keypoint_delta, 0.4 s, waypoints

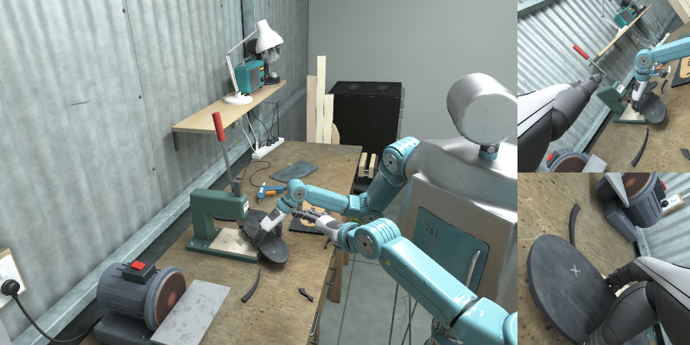R -7 790 1107, -17 96 21, -84 -3 -54, 91, tips 15 -7 125, 21 101 126, 4 98 125. L 126 561 747, -23 91 35, 50 42 -76, 30, tips 56 -104 74, 27 -143 97, 4 -154 102. Camera 847, -2 42 91, 100 5 0

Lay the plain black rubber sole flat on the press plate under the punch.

R471497499488498496512500513t500531503i499479503m500486499 L500500500503502497499498503t500500500i500500500
